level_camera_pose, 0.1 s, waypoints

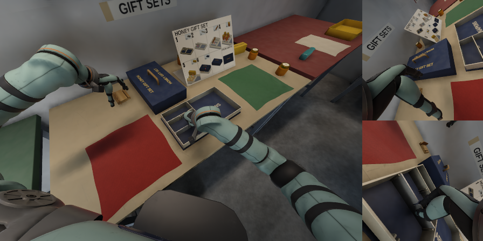R 29 475 315, 15 97 17, -61 -5 79, 0, tips 12 33 104, 17 43 106, 2 43 104. L -259 325 358, 0 100 -1, -26 0 -96, 81, tips 13 9 104, 18 -88 105, 3 -88 105. Base. Camera 509, -3 82 58, 100 4 0
R507619329515597517439495579000t500500500i500500500m500500500 L435581340500600499474500404081t500500500i500500500m500500500 B500500500

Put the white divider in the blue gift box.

R507619329515597517439496579000t500499500i500501500m500501500 L428581348500600500461500408063t500488501i500512501m500512500 B500500499
